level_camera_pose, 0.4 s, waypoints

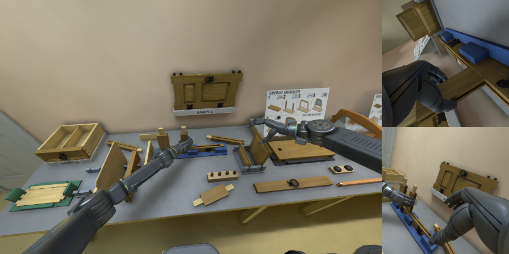R 286 409 393, -56 82 12, -46 -42 78, 71, tips 13 -2 105, 18 81 105, 3 81 105, -11 81 102, -23 80 90. L -38 590 502, -5 31 95, -100 -4 -4, 36, tips 11 -14 104, 17 -63 105, 3 -61 105, -11 -62 102, -24 -62 92. Base. Head -5 43. Camera 714, 0 68 73, 100 0 0
R572602348444582512454458578071t500500500i500500500m500500500r500500500l500500500 L490647375495531595400496496036t500500500i500500500m500500500r500500500l500500500 B500500500 E500500

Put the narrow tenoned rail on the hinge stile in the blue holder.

R572602348444582512454458578072t499499500r500501500l499502499 L490647375495531595400496496042t500503500i500496500m500496500r501496500l500496500
